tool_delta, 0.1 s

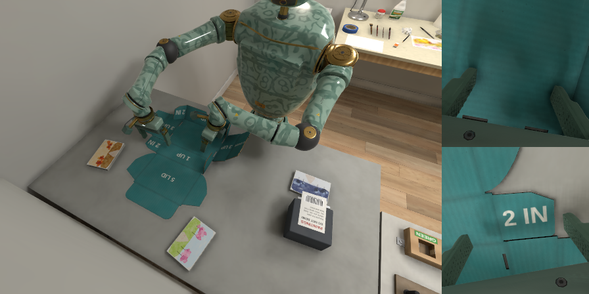R -268 676 547, 7 100 -2, -92 7 39, 110. L -50 690 547, -24 96 12, 45 0 90, 90. Base. Camera 707, 0 80 60, 100 0 0

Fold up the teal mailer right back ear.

R502502519499500500501 L497500511500499500501 B500500500
